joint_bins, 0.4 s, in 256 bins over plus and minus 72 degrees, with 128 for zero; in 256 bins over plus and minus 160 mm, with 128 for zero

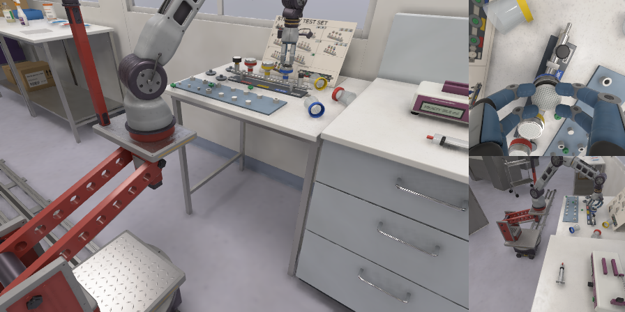R joints 20 35 80 0 65 137, 895 -213 981, -1 1 -100, -92 -39 0, 26, tips 19 -22 130, 18 20 130, -18 20 130, -18 -21 130. Torso joints 354. Base. Camera -240 -769 1316, 67 50 -55, 60 -80 0

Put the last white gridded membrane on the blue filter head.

128 129 129 128 126 128 46 128 128 128 128 128 128 128 128 128 128 128 128 128 128 128 128
